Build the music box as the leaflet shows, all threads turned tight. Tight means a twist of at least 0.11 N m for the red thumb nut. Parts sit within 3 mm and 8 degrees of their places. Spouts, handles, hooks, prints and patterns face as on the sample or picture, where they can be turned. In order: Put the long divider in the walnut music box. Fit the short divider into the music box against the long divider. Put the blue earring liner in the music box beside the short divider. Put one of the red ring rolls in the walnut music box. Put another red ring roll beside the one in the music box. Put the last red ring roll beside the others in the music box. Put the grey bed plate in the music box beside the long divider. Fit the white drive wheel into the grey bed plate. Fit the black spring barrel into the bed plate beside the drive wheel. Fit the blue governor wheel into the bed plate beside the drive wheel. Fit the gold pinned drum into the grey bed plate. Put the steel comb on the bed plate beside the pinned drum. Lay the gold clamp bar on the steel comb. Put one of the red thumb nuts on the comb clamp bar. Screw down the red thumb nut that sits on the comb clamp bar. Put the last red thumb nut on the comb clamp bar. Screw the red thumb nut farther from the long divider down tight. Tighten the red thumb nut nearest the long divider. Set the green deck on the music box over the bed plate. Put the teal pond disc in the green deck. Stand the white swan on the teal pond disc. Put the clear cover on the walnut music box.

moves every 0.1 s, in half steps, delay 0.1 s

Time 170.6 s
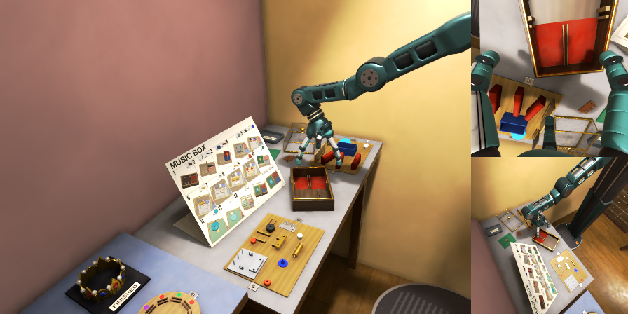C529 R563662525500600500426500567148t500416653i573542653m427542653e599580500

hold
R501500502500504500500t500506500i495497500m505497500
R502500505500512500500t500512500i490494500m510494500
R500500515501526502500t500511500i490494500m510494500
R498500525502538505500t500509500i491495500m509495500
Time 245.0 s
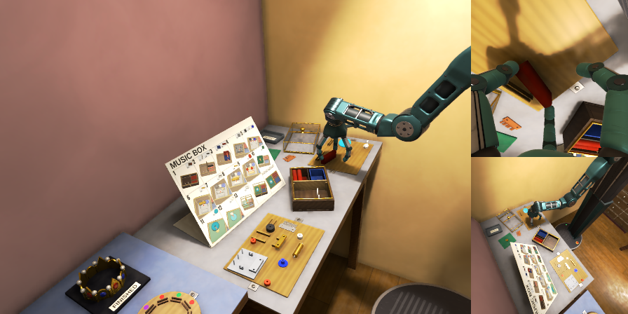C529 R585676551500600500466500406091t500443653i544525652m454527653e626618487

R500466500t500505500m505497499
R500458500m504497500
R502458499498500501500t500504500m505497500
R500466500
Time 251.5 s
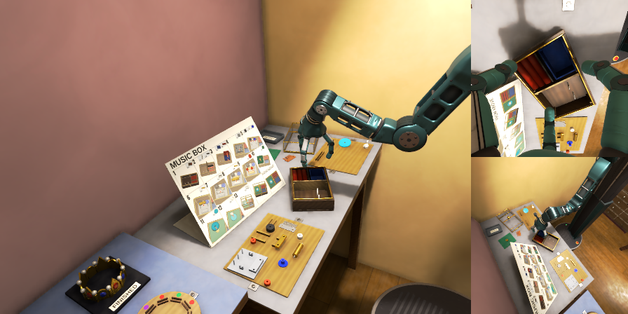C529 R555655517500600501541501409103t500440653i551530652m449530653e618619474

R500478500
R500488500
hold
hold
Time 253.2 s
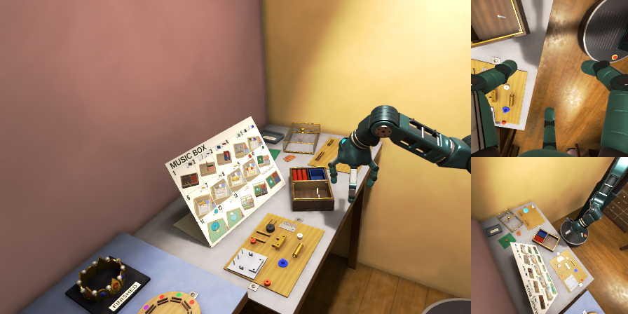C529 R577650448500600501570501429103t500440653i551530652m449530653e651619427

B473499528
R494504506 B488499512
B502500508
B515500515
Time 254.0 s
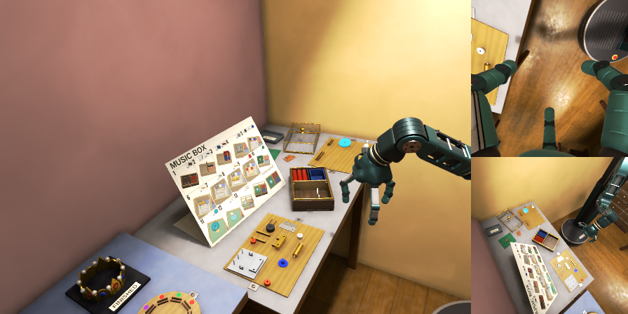C529 R571650427499600501581501441103t500440653i551530652m449530653e643619419

R496504498 B562504571
B566505574
B568505576
R499500496 B566505574
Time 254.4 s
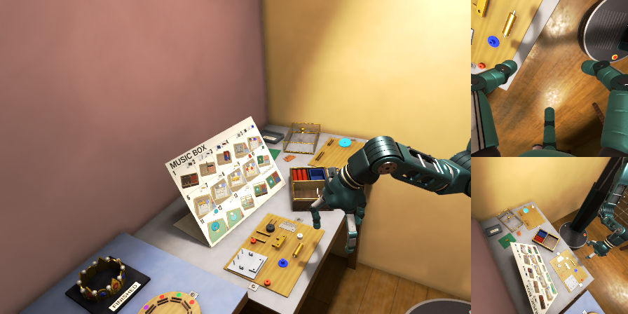C529 R545651402500600500591501459103t500440653i551530652m449530653e617619409

B563504569
R503498499 B557504562
B550503554
B540502544
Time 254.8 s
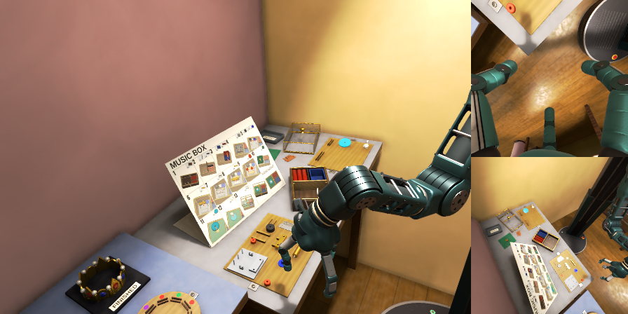C529 R526651373500600501597500478103t500440653i551530652m449530653e596619395

B529502530
B516501518
R505496503
R506496506
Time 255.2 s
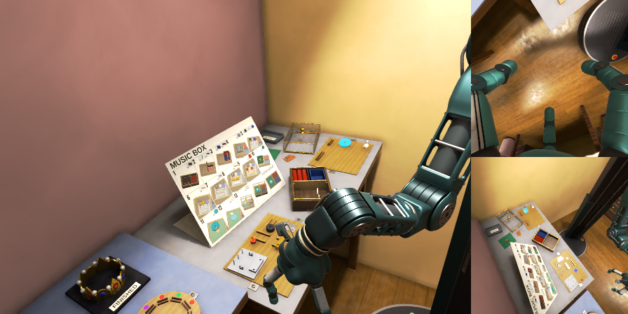C529 R519651360500600501599500486103t500440653i551530652m449530653e589619390

R504496505
hold
hold
hold
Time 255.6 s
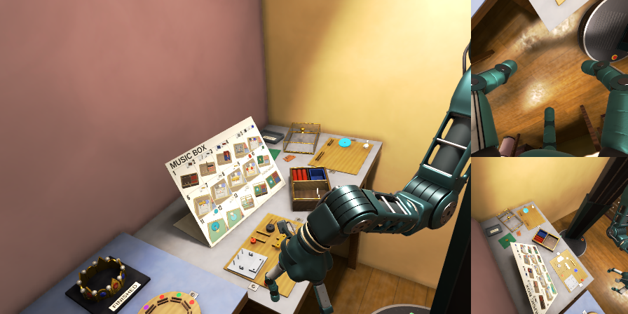C529 R520650362499600500599501485103t500440653i551530652m449530653e590619390

E487499
E461498
E426495
E393493
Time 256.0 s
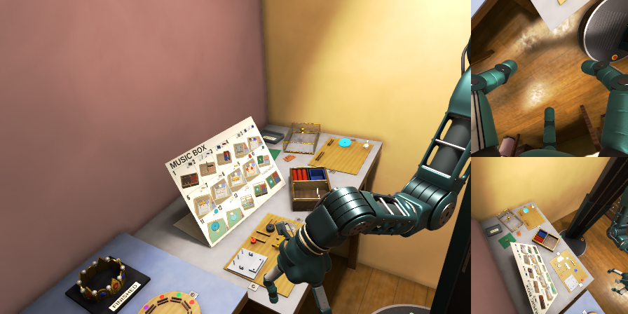C529 R520651361499600500599501485103t500440653i551530652m449530653e590619390

E370492
E362492
E369492
E392493
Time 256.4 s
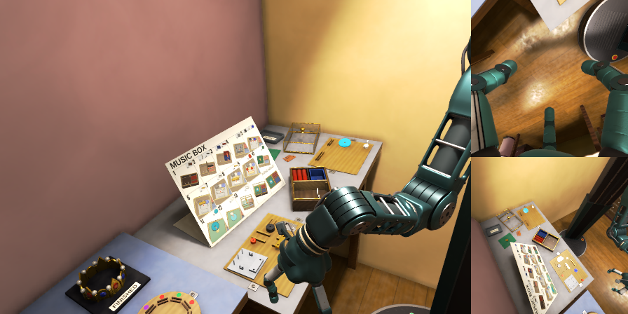C529 R520651361499600500599501485103t500440653i551530652m449530653e590619390

R500500502 E426495
hold
hold
R500500500
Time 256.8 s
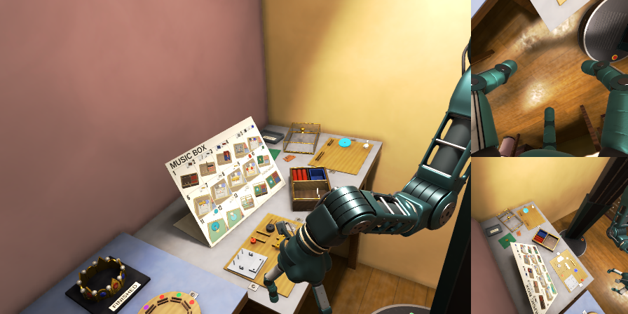C529 R520651362499600500599501485103t500440653i551530652m449530653e590619390

hold
hold
hold
R499500503t500502500i499500500
R494500513500502500500t500507500i494497500m505497500
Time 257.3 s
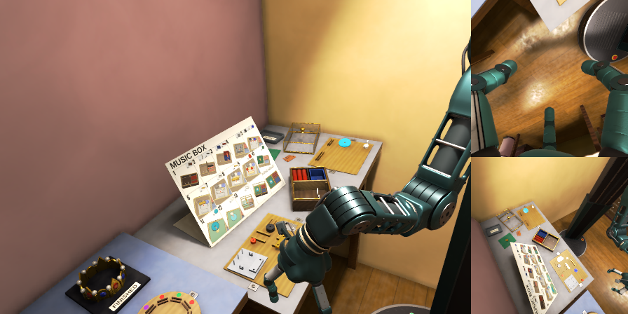C529 R520651362499600500599501485102t500440653i551530652m449530653e590619390

R484500527500506500500t500512500i490494500m510494500
R471500549500508500500t500502500i497498500m503498500
R460500570500512500500t500503500i495497500m504497500
R453500586500514500500t500502500m502499500
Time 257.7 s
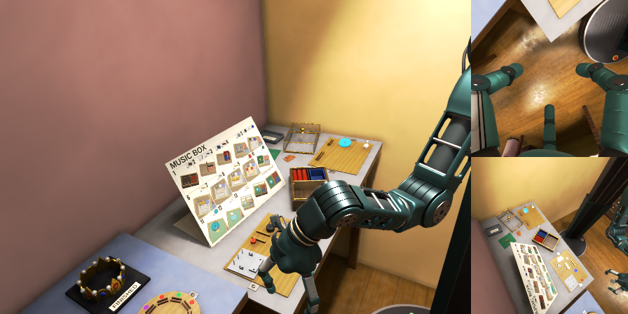C529 R515651371500600501598501480088t500447653i545526652m455526653e587618394

R449500592500516500500t500502500m503498500
R446498597500518500500t500504500i495497500m505497500
R445500598500518500500t500501500i499499500m501500500
R446504597500518500500t500504499i495497499m504497499
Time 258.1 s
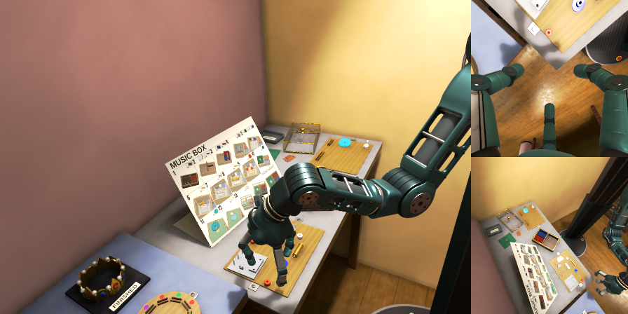C529 R503651391500600500595500468079t500451653i540523652m459524653e580616401

R448510594500516500500t500501500i501501500m500500499
R449522592501516502500
R450538589501516502500m499501500
R455556581501516502500
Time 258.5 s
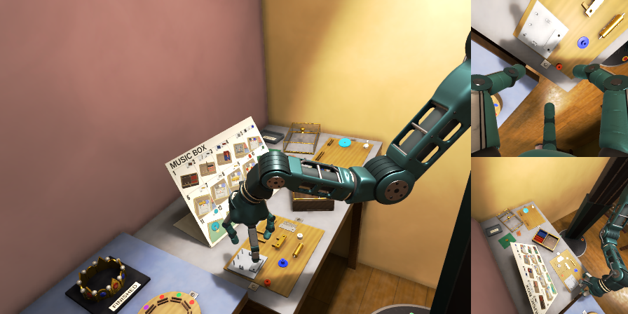C529 R493655411500600500590499456079t500452653i541524652m459524652e573611408

R461566572501514502500
R469568559500510500500
R474560546500508500500
R481542530503506501500
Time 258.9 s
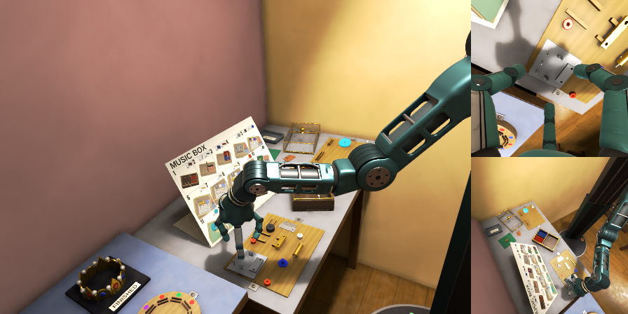C529 R486669424501600499586498449079t500452653i541524652m459524652e566606414

R489524517
hold
hold
hold
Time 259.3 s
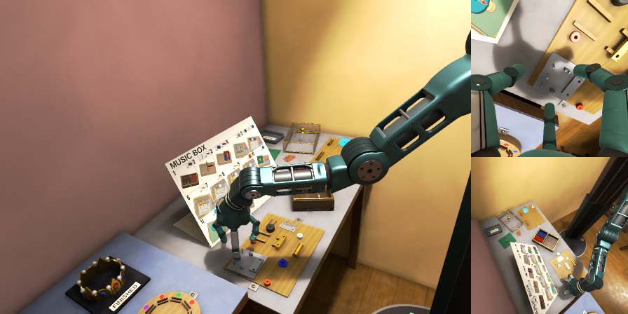C529 R484672426501600500585500448079t500452653i541524652m459524652e564604414

R500512496
R501524491498500501500
R500536489
R500542489501500502500
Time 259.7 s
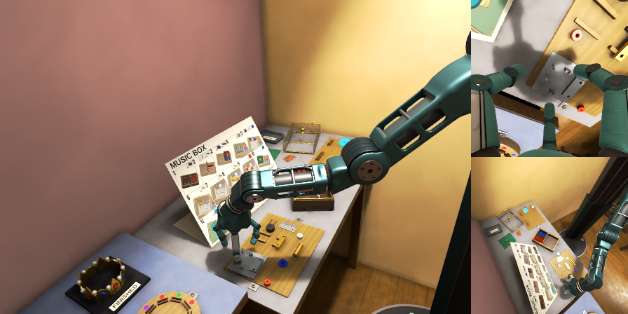C529 R484676425500600500585500448079t500452653i541524652m459524652e563603414

R500536494
R499524496
R500512500
hold
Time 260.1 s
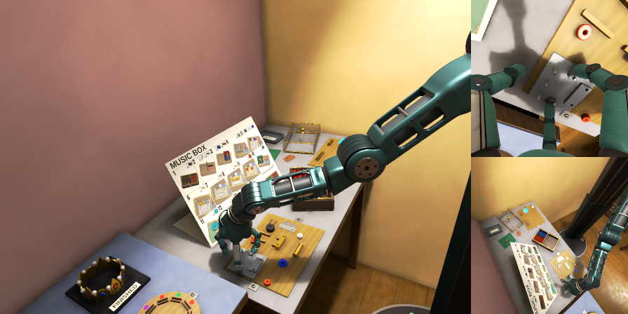C529 R484682424500600500585500448079t500452653i542524652m459524652e561601413

hold
Rt500506500i495497500m505497500
Rt500511500i491495500m509495500
Rt500512500i490494500m510494500
Rt500512499i490494500m510494500
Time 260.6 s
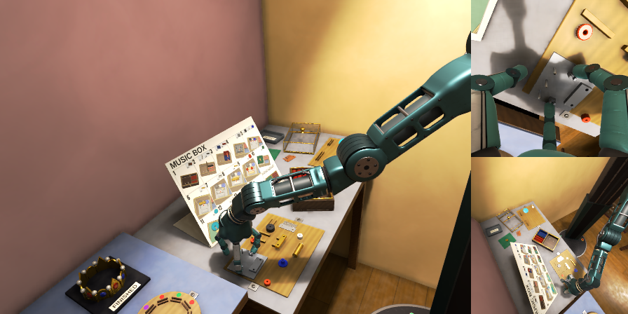C529 R484682424500600500585500448068t500460653i538522652m463521652e561601413

Rt500513500i501501500m499501500
Rt500512500
Rt500511500
Rt500499499i493496499m507496499
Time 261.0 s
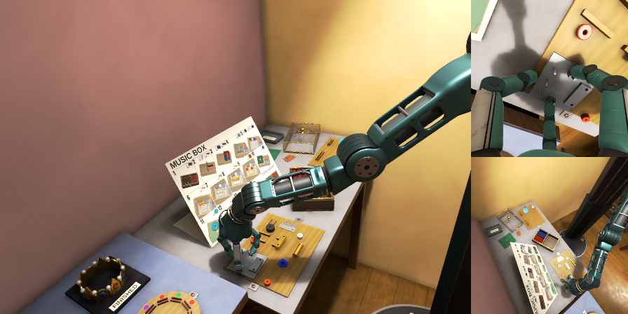C529 R484682424500600500586500448059t500475653i538522652m463521652e561601413

Rt500501498i487492498m513493498
Rt500504496i481489495m519489495
Rt500507496i481489495m519489495
hold
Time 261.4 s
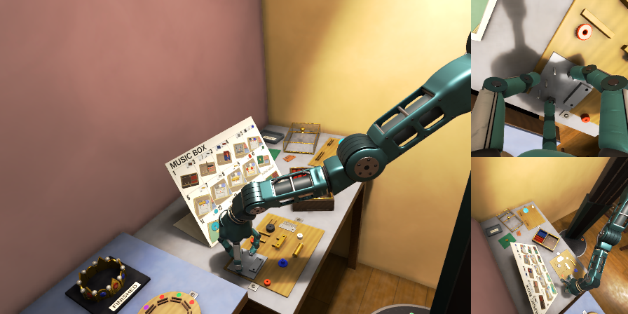C529 R484682424500600500586500448053t500479650i536521652m465520652e561601413

Rt500502499
hold
hold
hold
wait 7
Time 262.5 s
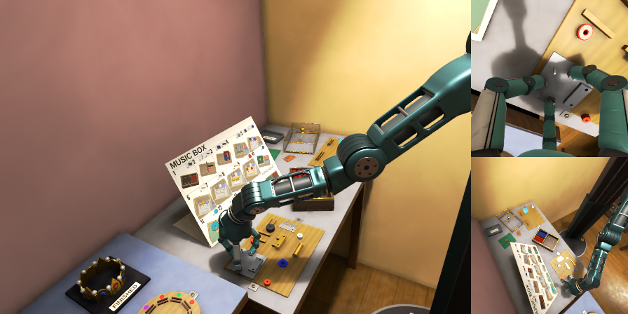C529 R484682424500600500585500448050t500482648i536521652m465520652e561601413

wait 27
R500500500
R500498500
R500486500
R500472500
R500458500
R503454501
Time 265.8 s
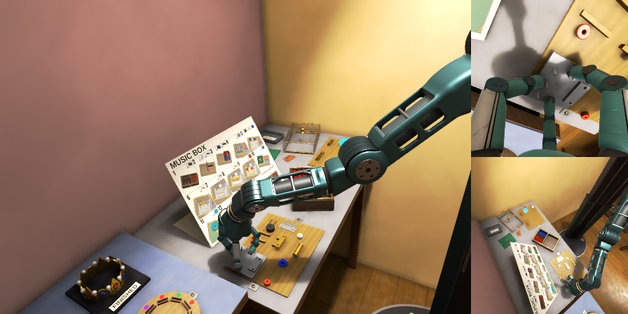C529 R484678424500600500585501448050t500482648i536521652m465520652e564604413

R500456500
R500468500
R500480500
R500492500
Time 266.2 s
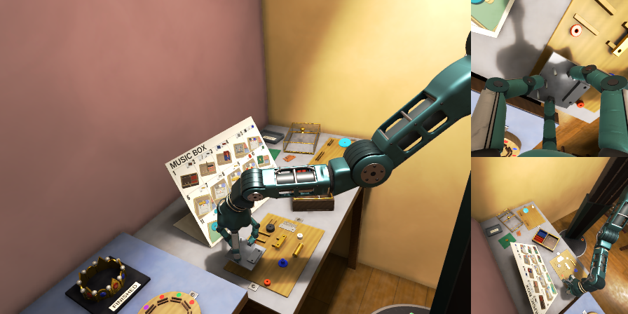C529 R484671424499600500585501448050t500482648i536521652m465520652e565605413

R500496500
hold
hold
R503496503500508500500
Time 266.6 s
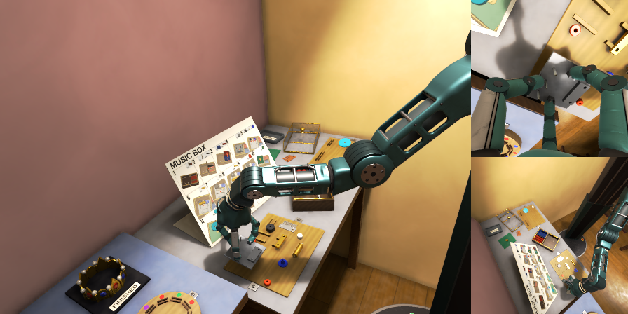C529 R484670424499600500585501448050t500482648i536521652m465520652e565605413

R505496509500518500500
R511494513497530499500
R515492518499544498500
R520488525500558500500
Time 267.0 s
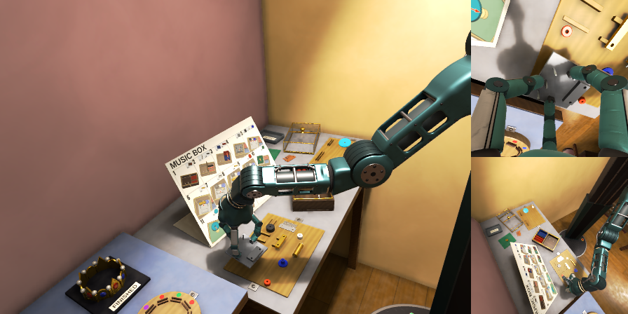C529 R486669426500600500573500431050t500482648i536521652m465520652e565605413

R522488526500564500500
R526488529500568500500
R526488529499570498500
R526488529499570498500
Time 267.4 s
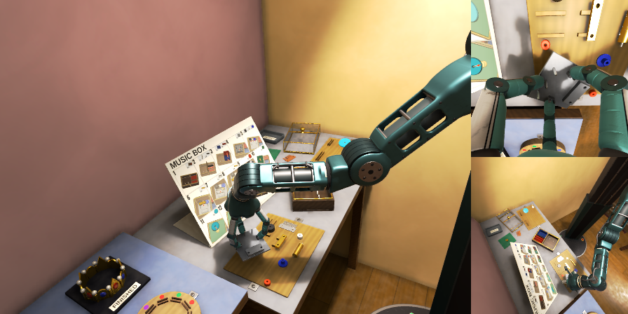C529 R491667432499600500532500405050t500482648i536521652m465520652e563603414

R523488528499570498500
R523488528499570498500
R523488528500570500500
R525490527500568506500
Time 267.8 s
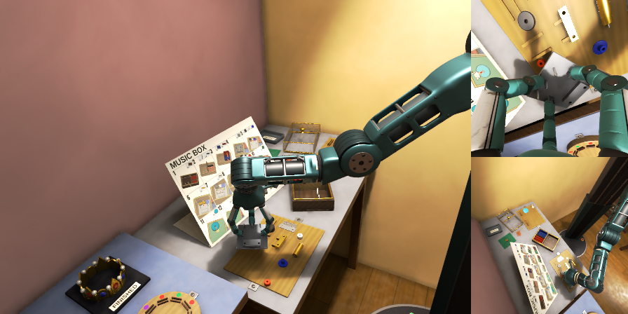C529 R496665438499600500481500402050t500482648i536521652m465520652e559598417

R527492526501566515500
R527494526500564523500
R526496524499562530500
R525498523498560535500
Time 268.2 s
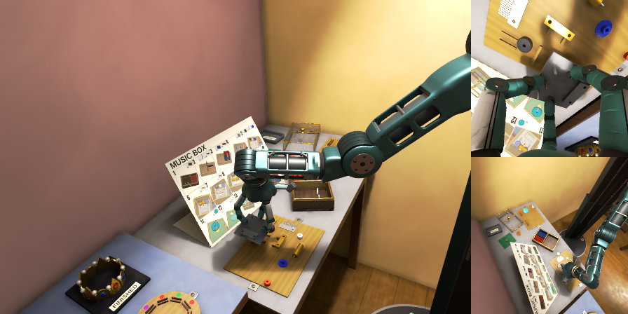C529 R501664444484599503439493421050t500482648i537521652m465520652e565605420

R525500523496560536500
R524500523492560537500
R524500523491558538500
R524500525487558539500
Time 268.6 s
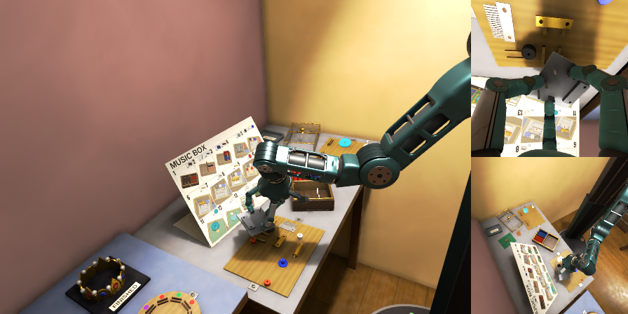C529 R505664449461591512416470454050t500482648i537521652m465520652e577614421

R524500525484556536500
R524500525480556533500
R524500523477556530500
R524500525474556527500
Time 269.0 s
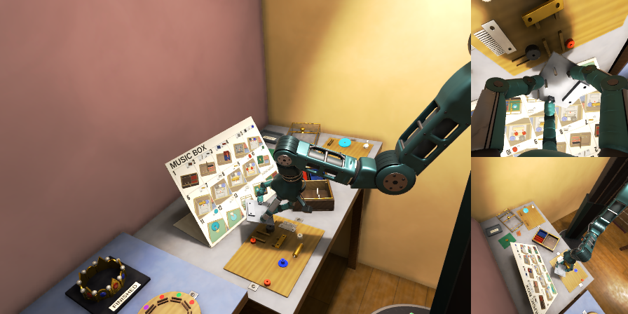C529 R510664454446582519416446496050t500482648i537521652m465520652e588620423

R524500525470556524500
R523498528466556519500
R523498528465556515500
R523498528466556511500
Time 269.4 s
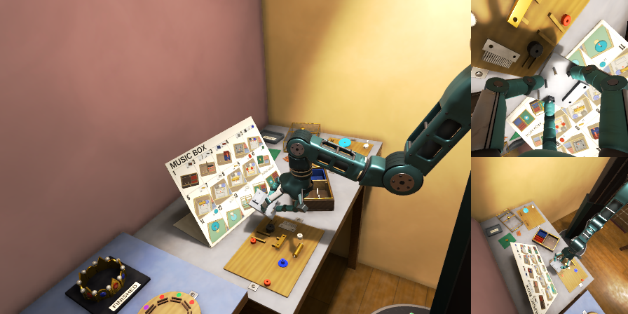C529 R515664460444579524432439542050t500482648i537521652m465520652e594622427

R522500526465556509500
R522498526463556505500
R522498526464556501500
R521496526464556496500
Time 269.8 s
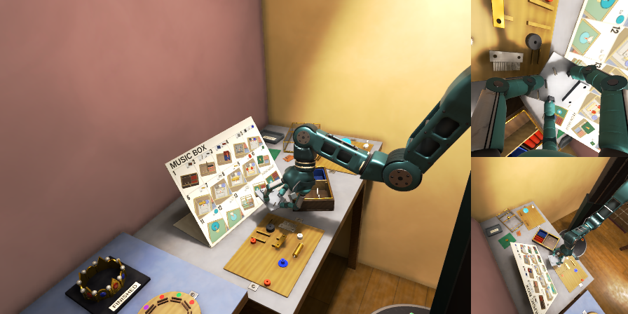C529 R520664465451584524460454579050t500482648i537521652m465520652e595622431

R521496526464556494500
R519496527464558490500
R519498527466558483500
R519498527467558480500
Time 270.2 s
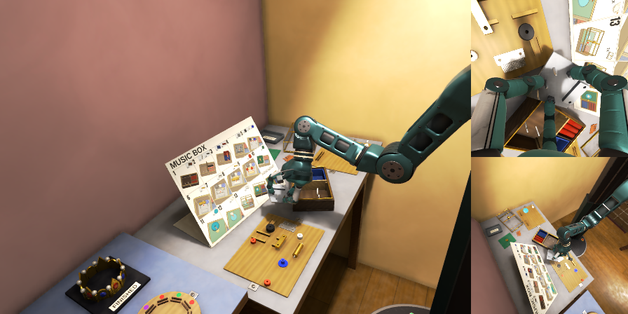C529 R524664471467593518495479598050t500482648i536521652m465520652e593619437

R518498525469558480500
R518500525471560479500
R519500527475562477500
R521502526476562477500
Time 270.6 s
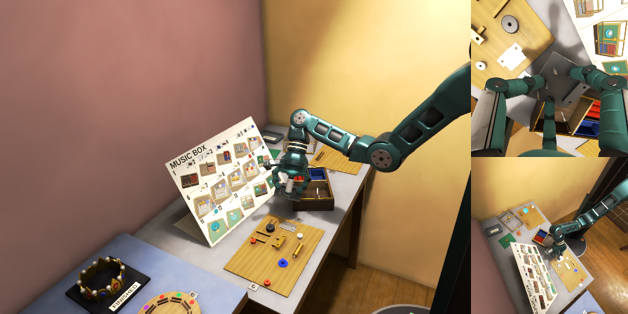C529 R528665476488599507536498593050t500482648i536521652m465520653e590615444

R521504526482562479500
R522504526489564487500
R523504528496568495500
R525504527500570500500
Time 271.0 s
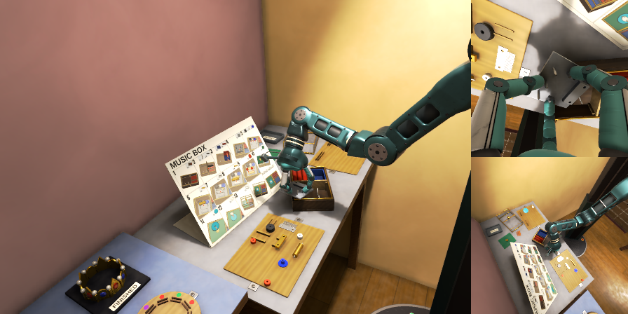C529 R533666482500600499575501567050t500482648i536521652m465520653e592615447

R527504526502570499500
R525504527502568499500
R523506528500568500500
R520504525500560500500
